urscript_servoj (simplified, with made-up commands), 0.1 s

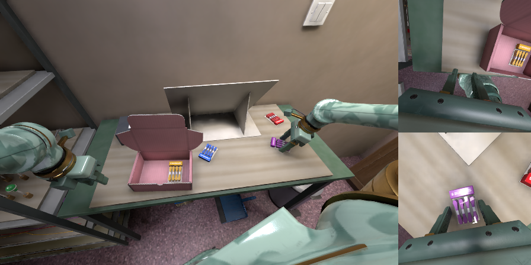R joints 87 99 -110 98 116 -55 -34, 342 -550 32, 22 18 -96, 64 -77 1, 63. L joints 99 44 -101 115 108 -84 71, 454 149 125, 9 -14 -99, -43 -90 9, 32. Torso joints 307. Base. Head -27 47. Camera 149 -36 542, 61 -31 -73, -45 -89 0
right: servoj([1.5244, 1.7285, -1.9190, 1.7065, 2.0283, -0.9606, -0.6021])
right: rq_move(109)
left: servoj([1.7227, 0.7663, -1.7596, 2.0047, 1.8789, -1.4719, 1.2391])
left: rq_move(180)
set_torso([0.307])
set_base([0.000, 0.000, 0.0000])
set_head([-0.4684, 0.8251])

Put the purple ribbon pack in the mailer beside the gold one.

right: servoj([1.5240, 1.7272, -1.9195, 1.7053, 2.0285, -0.9597, -0.6025])
right: rq_move(119)
set_base([0.000, 0.000, 0.0004])
set_head([-0.4660, 0.8244])
